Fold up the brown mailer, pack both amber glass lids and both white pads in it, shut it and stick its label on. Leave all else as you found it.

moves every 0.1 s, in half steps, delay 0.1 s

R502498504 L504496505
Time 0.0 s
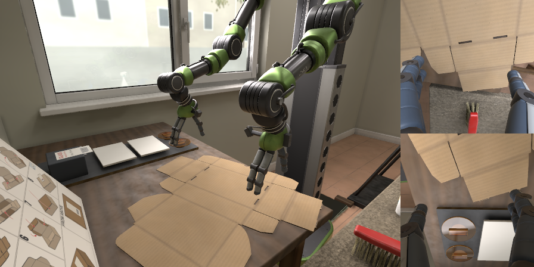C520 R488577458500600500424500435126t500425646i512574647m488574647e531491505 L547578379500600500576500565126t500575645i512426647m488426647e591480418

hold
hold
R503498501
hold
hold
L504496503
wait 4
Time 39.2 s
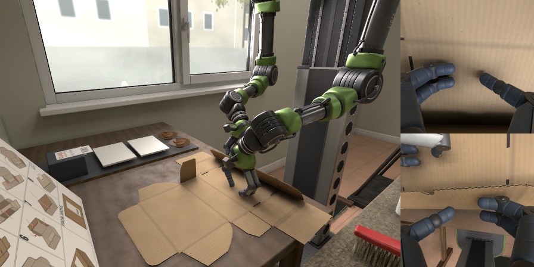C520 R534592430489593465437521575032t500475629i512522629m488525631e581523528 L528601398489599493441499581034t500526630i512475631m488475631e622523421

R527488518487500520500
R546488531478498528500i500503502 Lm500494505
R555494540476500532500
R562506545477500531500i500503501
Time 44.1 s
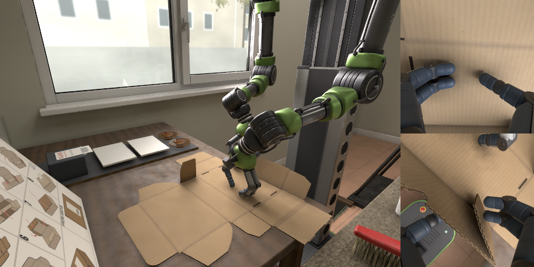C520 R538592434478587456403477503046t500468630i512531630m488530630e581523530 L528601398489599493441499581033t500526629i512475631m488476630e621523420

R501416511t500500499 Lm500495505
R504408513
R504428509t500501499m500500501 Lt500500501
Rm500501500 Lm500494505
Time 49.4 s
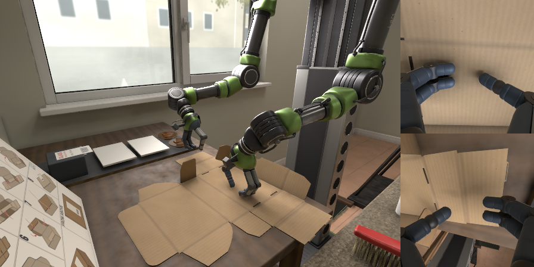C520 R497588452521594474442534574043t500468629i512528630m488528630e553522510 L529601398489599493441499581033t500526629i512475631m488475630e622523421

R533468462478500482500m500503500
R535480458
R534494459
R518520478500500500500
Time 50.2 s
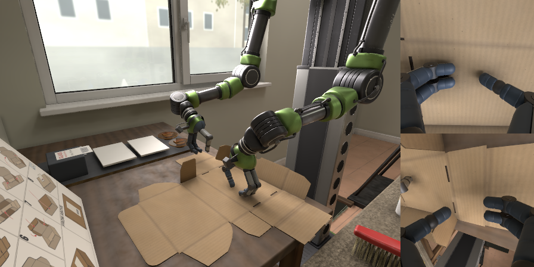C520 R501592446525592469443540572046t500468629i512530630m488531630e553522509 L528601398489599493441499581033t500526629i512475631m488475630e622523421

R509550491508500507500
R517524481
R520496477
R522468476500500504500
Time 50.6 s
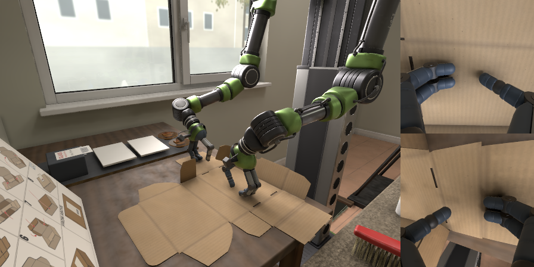C520 R503598444522594473442535573046t500468629i512530630m488531630e553522508 L529601398489599493441499581033t500526630i512475631m488475631e622523421

R521448474498500505500
R525436470495500509500
R530432465494500510500 Lm500494505
R537438457493500512500
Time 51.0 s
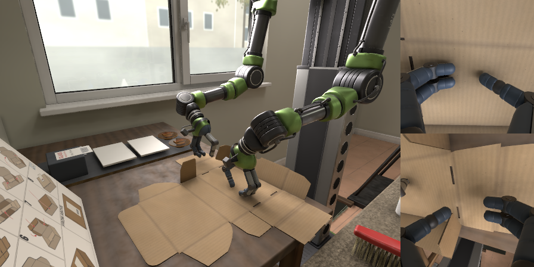C520 R507589439518594471441534573046t500468629i512530630m488531630e559523510 L529601398489599492441499581033t500526630i512475631m488475631e622523421

R543446450495500512500
R544460445496500511500
R541472451499500507500
R510490488
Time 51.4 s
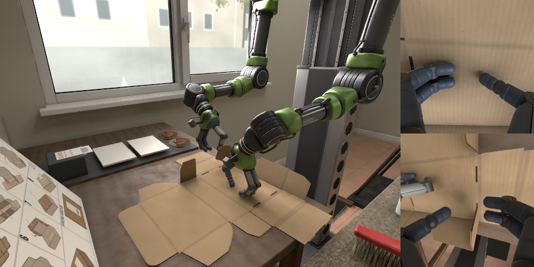C520 R513582431512594469438531572046t500468629i512530630m488531630e564524511 L529601398489599493441499581033t500526630i512475631m488475631e622523421

R477498531501500502500 Lm500493505
R455480558501502502500
R451448564504502505500 Lt500502501
R462416550504502509500
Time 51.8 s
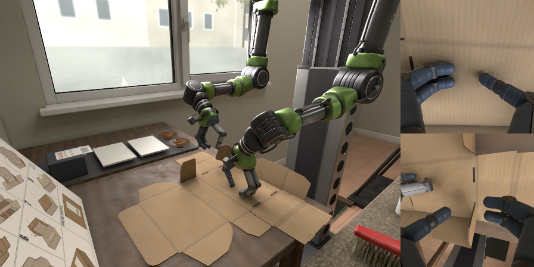C520 R508579437511595470439530573046t500468629i512530630m488531630e564524512 L528601398489599493441499581033t500526630i512475631m488475630e622523421

R477400531506502513500
R490422516
R496454506
hold
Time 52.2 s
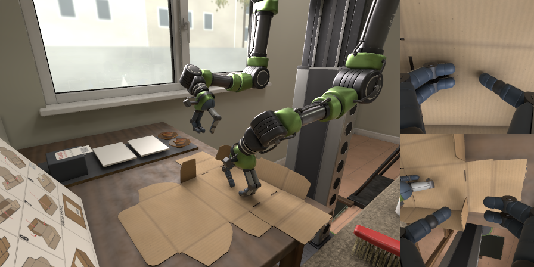C520 R505566441505596472438525574046t500468629i512530630m488531630e565524513 L529601398489599492441499581033t500526629i512475631m488475630e621523420

hold
hold
hold
R479524521506500499500
R459550544513500496500
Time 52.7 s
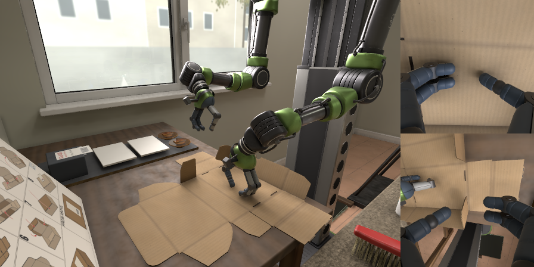C520 R505565441505596472438525574046t500468629i512530630m488531630e565524513 L528601398489599492441500581033t500526629i512475631m488475630e621523420

R441572562518500491500
R437582566520500490500 Lt500502502
R441586562516500492500
R451592555515500495500
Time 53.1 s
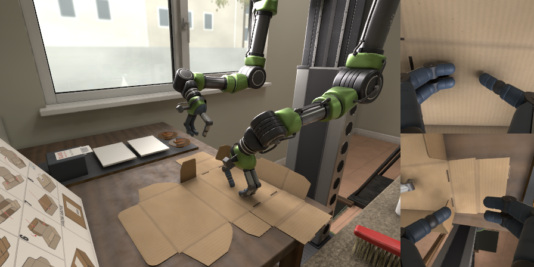C520 R496577451509598481439521576046t500468629i512530630m488531630e557523510 L528601398489599492441499581033t500526629i512475631m488475630e622523421

R466596543
R476596532
R487584520
R494566510
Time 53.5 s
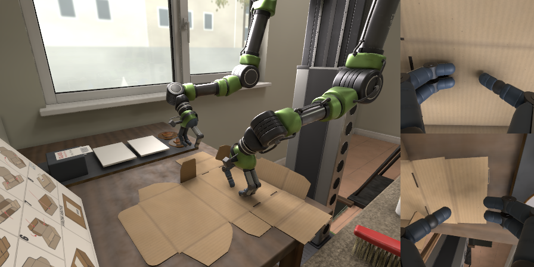C520 R490592458512598486439518577046t500468629i512530630m488531630e551522509 L528601398489599493441499581033t500525629i512475631m488475630e622523421

R497550504 Lt500503502
R501540502
R504528498
hold
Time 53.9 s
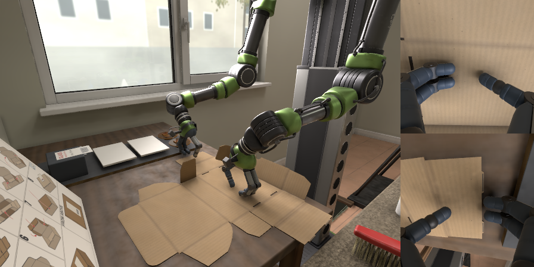C520 R489600459511598486439518577046t500468629i512530630m488531630e549521508 L528601398489599493441499581033t500525629i512475631m488475630e622523421

R505504493
R508502489i500501501m500500501
R512502488
R514502487
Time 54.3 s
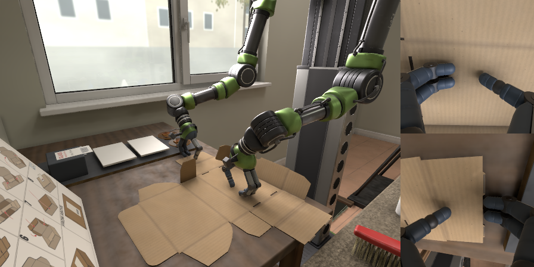C520 R490601458511599487439517577046t500468629i512531630m488531630e549521508 L528601398489599493441499581033t500525630i512475631m488475630e622523421

Ri500500501
Rm500499501 Lm500494506
R508504494m500497501
Ri500497501
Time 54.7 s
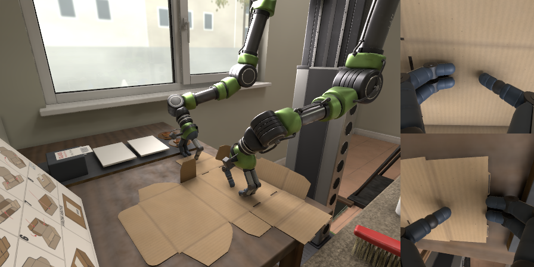C520 R490601457510599487439517577049t500468629i512534631m488534631e550521508 L528601398489599492441500581033t500525630i512475631m488475631e621523421

Ri500496501m500496501
Rm500495500
Ri500495500
R507500496i500494500m500494500
R507494496
R509486496i500494500m500493500
R508482494498500496500i500493499
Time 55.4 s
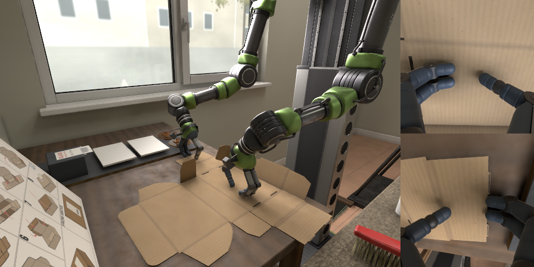C520 R490600457510599487439517577049t500468629i512534632m488534632e550521508 L528601398489599492441500581033t500525630i512475631m488475631e622523421

R510474493496500495500m500492498 Lt500504502
R512470492495500494500i500492498 Lt500504501m500494505
R513466489492500493500m500491497
R514466487489500492500i500491497m500490497
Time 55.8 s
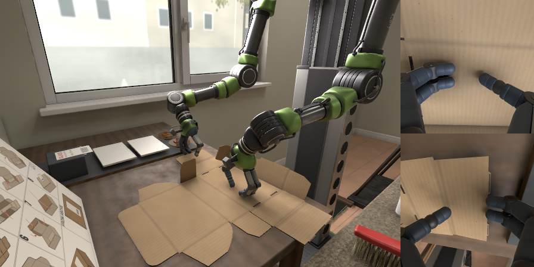C520 R491596456513598484439520577049t500468629i512534632m488534632e551522509 L528601398489599492441500581034t500526629i512475631m488475630e622523421

R512474488
R511486490i500490497m500490497
Rm500490497 Lt500503502
Ri500491497m500490497
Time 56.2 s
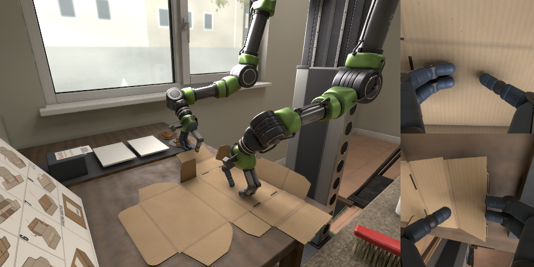C520 R491592456514597481440524576047t500468629i512532631m488532631e551522509 L528601398489599492441500581034t500526629i512475631m488475630e622523421

hold
Ri500491498
hold
R509500491498498496500m500491499 Lt500503502
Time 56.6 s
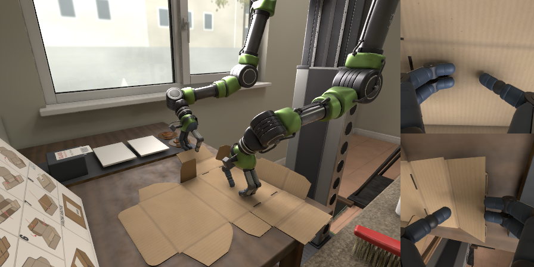C520 R491592456515597481440524576046t500468629i512531630m488531629e551522509 L529601398489599492441500581034t500526629i512475631m488474630e622523421

R514486484492498493500i500492499 Lm500496506
R522472476485500487500m500492499
R528464466481500483500 Lm500496505
R534464459478500482500i500493500m500492500
